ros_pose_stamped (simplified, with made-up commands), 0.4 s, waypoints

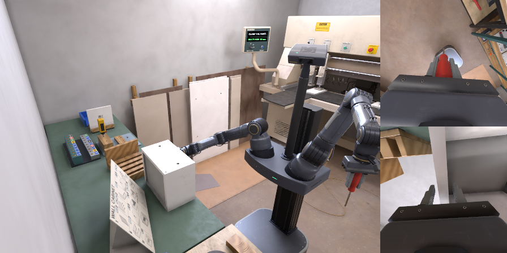R 668 -413 128, 100 -2 0, 2 100 0, 44. L 262 460 322, 0 0 -100, 71 -71 0, 27. Base. Camera 1226 705 946, -51 -75 -43, -83 56 -1
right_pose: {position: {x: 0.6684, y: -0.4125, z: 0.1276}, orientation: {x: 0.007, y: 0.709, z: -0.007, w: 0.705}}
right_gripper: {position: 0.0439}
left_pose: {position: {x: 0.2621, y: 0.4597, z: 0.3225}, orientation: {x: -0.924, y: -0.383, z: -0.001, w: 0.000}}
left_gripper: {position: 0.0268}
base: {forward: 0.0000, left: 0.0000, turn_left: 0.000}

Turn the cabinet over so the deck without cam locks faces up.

right_pose: {position: {x: 0.5873, y: -0.4117, z: 0.1302}, orientation: {x: -0.085, y: 0.711, z: -0.029, w: 0.697}}
right_gripper: {position: 0.0239}
left_pose: {position: {x: 0.2613, y: 0.4597, z: 0.3229}, orientation: {x: -0.924, y: -0.383, z: -0.001, w: 0.000}}
left_gripper: {position: 0.0000}
